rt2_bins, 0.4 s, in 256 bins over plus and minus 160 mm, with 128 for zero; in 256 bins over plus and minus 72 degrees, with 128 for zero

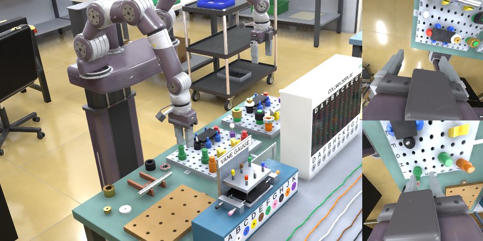R 457 -150 93, 1 -1 -100, 100 0 1, 34. L 404 424 215, 0 0 -100, 0 -100 0, 94. Base. Camera 1440 -1142 892, -63 63 -46, 74 67 -10

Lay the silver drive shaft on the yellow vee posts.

0 137 51 128 129 128 128 162 128 128 128 128 128 128 0 128 128 128
